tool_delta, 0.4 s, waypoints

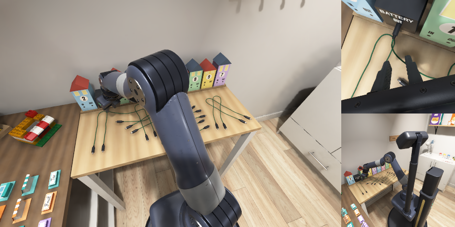R -298 530 519, -35 90 25, 59 1 80, 29. Base. Head -16 48. Camera 600, 0 74 67, 100 0 0

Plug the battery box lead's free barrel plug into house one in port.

R451499490529499439503 B500500500
